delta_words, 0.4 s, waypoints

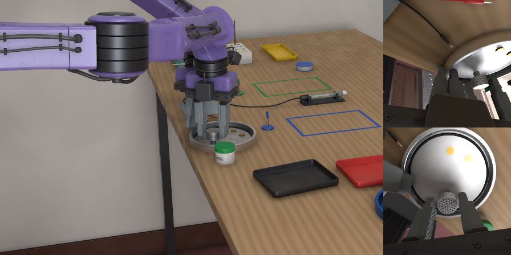R 22 499 1209, 0 100 0, 92 0 -40, 37. L -16 509 1275, -11 83 -54, 79 -26 -56, 7. Camera 534, -2 38 93, 100 4 0

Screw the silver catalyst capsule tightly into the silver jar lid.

R right 0 cw 23 close 9 L down 1 open 1
